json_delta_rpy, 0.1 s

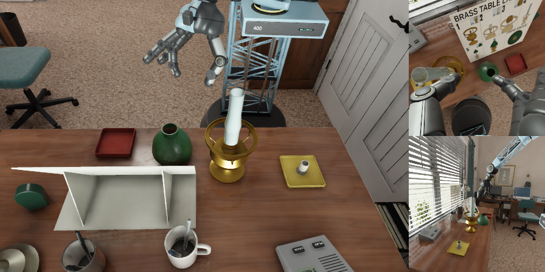R 668 -295 357, 36 -15 -92, -38 -93 1, 71, tips 0 -48 176, 30 124 157, 0 46 178, -30 117 164. Camera 1240 -246 754, -66 -2 -75, -4 100 1

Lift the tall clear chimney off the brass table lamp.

{"arm": {"position": {"x": 7.9, "y": 18.6, "z": 11.6}, "rotation": {"roll": 0.0, "pitch": 0.0, "yaw": 1.3}, "grip": 0.47}}
